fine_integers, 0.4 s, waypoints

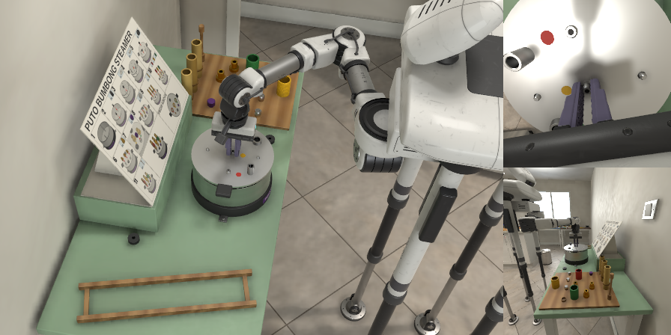R 603 -90 149, 0 0 -100, 100 1 0, 11. Base. Camera 422 1044 1481, 7 -63 -77, -98 -17 5
60305,-8966,14853,-22090,-22312,-57,1107,0,0,0

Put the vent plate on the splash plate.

60300,-8961,14309,-22073,-22333,-66,0,-1,-13,0
